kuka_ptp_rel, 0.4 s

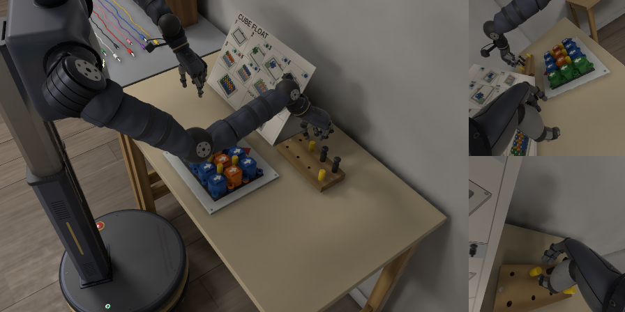R joints 45 7 -31 60 5 -67 37, 710 -157 95, 0 0 -100, 98 -20 0, 27, tips 15 26 124, 24 68 126, 6 68 125, -10 40 66, -21 39 59. L joints 69 62 -101 127 53 -37 17, 385 139 128, 0 0 -100, -50 86 0, 41, tips 15 -8 125, 15 -85 125, 6 -43 74, -10 -40 66, -21 -39 60. Torso joints 836. Camera 187 -1048 1089, 19 65 -74, 96 -28 0

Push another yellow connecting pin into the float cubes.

R: PTP_REL {A1 -0.65, A2 -0.32, A3 -0.11, A4 -0.97, A5 -0.86, A6 1.20, A7 0.92}
R: GRIP(22.7)
R: SET_thumb({thumb_x -0.1, thumb_y 3.5, thumb_z -0.1})
R: SET_index({index_x 0.0, index_y -3.3, index_z -0.8})
R: SET_middle({middle_x 0.2, middle_y -3.4, middle_z -0.1})
R: SET_ring({ring_x 0.1, ring_y 1.0, ring_z -0.1})
